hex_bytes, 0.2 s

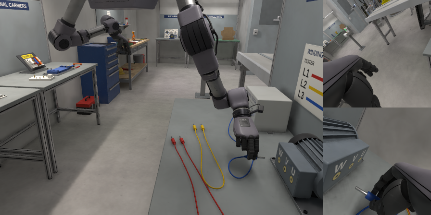R 325 449 721, 8 98 -17, -8 -17 -98, 9, tips 15 34 124, 21 58 125, 5 58 124, -12 43 56, -28 40 51. L -248 207 1547, 0 100 0, -55 0 -84, 96, tips 15 12 123, 26 -105 124, 5 -106 125, -16 -106 122, -40 -102 103. Base. Camera 1371, 0 35 94, 100 -1 0

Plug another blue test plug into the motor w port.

826808832803805819FFF800800800800800800800800800800800800800800800800800800800800800000800800800800800800800800800800800800800800800800800800
